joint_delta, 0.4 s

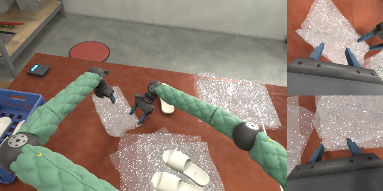R joints 73 -21 -87 36 108 -74 -83, 757 479 17, -39 43 -81, 73 69 1, 72. L joints 87 73 -98 86 99 -64 -15, 798 644 99, 21 -20 -96, -42 -90 9, 68. Torso joints 491. Camera -11 397 1004, 69 4 -72, 13 -99 7

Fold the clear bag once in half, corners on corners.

R499497498494499496502500 L519418475391476450644508
